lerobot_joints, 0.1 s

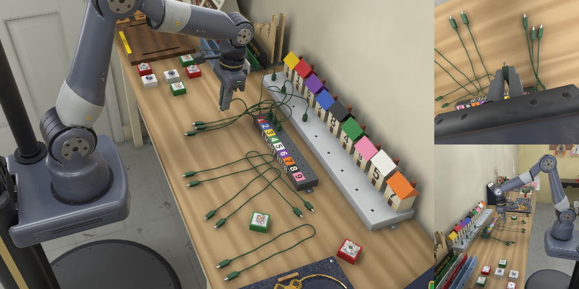R joints -8 31 84 -1 73 7, 478 59 1000, -15 -4 -99, -3 100 -3, 11. Torso joints 511. Base. Camera 117 -913 1848, 24 68 -70, 94 -33 0
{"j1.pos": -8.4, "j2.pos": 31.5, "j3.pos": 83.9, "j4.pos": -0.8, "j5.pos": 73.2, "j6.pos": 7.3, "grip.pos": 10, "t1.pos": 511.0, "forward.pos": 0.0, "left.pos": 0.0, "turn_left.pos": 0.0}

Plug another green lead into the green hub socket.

{"j1.pos": -6.7, "j2.pos": 29.6, "j3.pos": 85.6, "j4.pos": -1.8, "j5.pos": 64.2, "j6.pos": 6.6, "grip.pos": 0, "t1.pos": 511.0, "forward.pos": 0.0, "left.pos": 0.0, "turn_left.pos": 0.0}
